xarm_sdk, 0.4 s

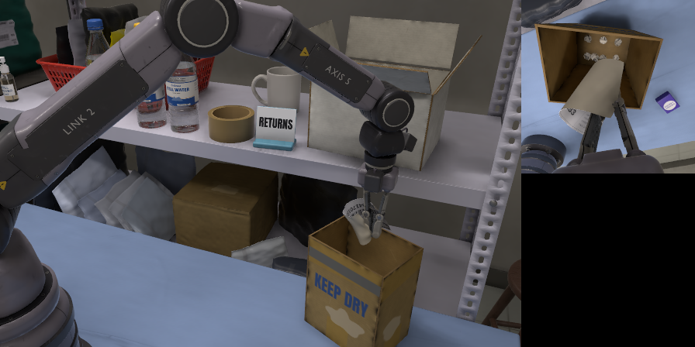R 538 -62 227, 2 0 -100, 67 -74 1, 1. Camera 144 -581 640, 33 83 -45, 93 -37 0
arm.set_servo_cartesian([537.9, -62.4, 227.5, 179.4, -0.7, 42.1])
arm.set_gripper_position(11)

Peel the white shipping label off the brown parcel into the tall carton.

arm.set_servo_cartesian([534.5, -63.6, 167.9, 179.4, -0.7, 29.5])
arm.set_gripper_position(0)
